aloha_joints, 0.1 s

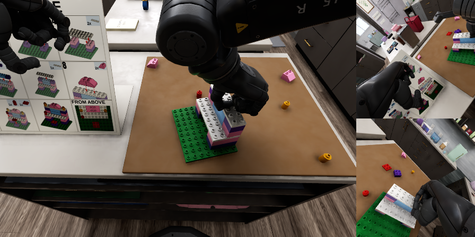R joints 146 12 -117 110 -66 99 -24, 413 -99 103, 1 0 -100, 25 -97 0, 0, tips 17 40 105, 20 52 105, 6 44 74, -10 40 66, -21 39 60. L joints 131 64 -75 121 100 -90 42, 407 223 223, 1 0 -100, -94 34 -1, 21, tips 16 -22 107, 17 -72 108, 7 -44 74, -10 -41 66, -21 -39 59. Torso joints 167. Base. Head 2 42. Camera 166 5 388, 60 2 -80, 3 -100 0
[2.287, 1.121, -1.312, 2.118, 1.738, -1.569, 0.727, 0.22, 0.016, -0.022, 0.107, 0.017, -0.072, 0.108, 0.007, -0.044, 0.074, -0.010, -0.041, 0.066, -0.021, -0.039, 0.059, 2.546, 0.213, -2.035, 1.922, -1.153, 1.736, -0.420, 0.00, 0.017, 0.040, 0.105, 0.020, 0.052, 0.105, 0.006, 0.044, 0.074, -0.010, 0.040, 0.066, -0.021, 0.039, 0.060, 0.167, 0.000, 0.000, 0.000, 0.034, 0.734]

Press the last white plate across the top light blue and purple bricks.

[2.289, 1.116, -1.312, 2.113, 1.738, -1.571, 0.727, 0.22, 0.017, -0.022, 0.107, 0.017, -0.072, 0.108, 0.007, -0.044, 0.074, -0.010, -0.041, 0.066, -0.021, -0.039, 0.059, 2.513, 0.206, -2.055, 1.940, -1.172, 1.704, -0.398, 0.00, 0.018, 0.042, 0.107, 0.019, 0.051, 0.107, 0.006, 0.044, 0.074, -0.010, 0.040, 0.066, -0.021, 0.039, 0.060, 0.166, 0.000, 0.000, 0.000, 0.035, 0.734]
